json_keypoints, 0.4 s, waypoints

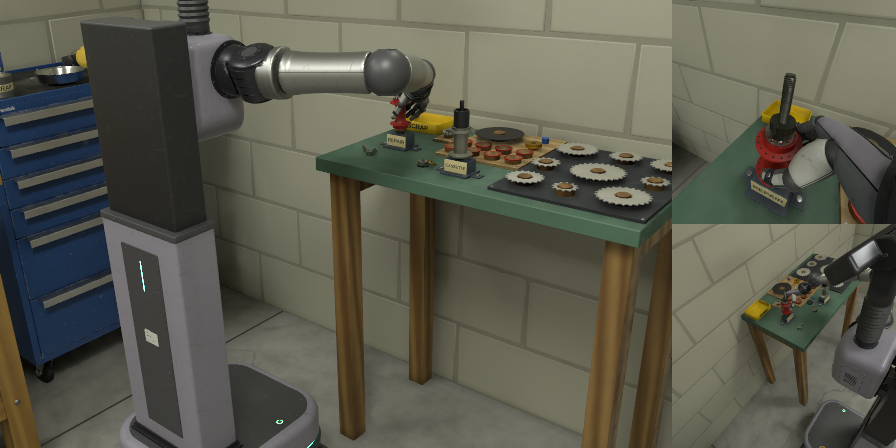R 512 -206 949, 1 65 -76, 100 -2 0, 35, tips 13 16 105, 17 63 105, 4 63 105, -10 63 102. Base. Camera -960 -1235 1390, 70 60 -38, 64 -77 -3
{"arm": {"points": [510.5, -283.9, 1040.2, 484.9, -205.9, 948.6, 539.4, -206.9, 948.7], "thumb": [12.7, 15.7, 104.7], "index": [17.5, 62.8, 105.3], "middle": [3.6, 62.8, 105.4], "ring": [-10.5, 63.4, 102.3]}, "base": [0.0, 0.0, 0.000]}

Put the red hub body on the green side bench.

{"arm": {"points": [510.3, -283.3, 1041.2, 491.9, -205.8, 949.2, 532.4, -206.6, 949.4], "thumb": [12.8, 22.0, 104.7], "index": [17.5, 54.8, 105.2], "middle": [3.6, 54.8, 105.4], "ring": [-10.5, 55.3, 102.2]}, "base": [0.0, -0.1, -0.001]}
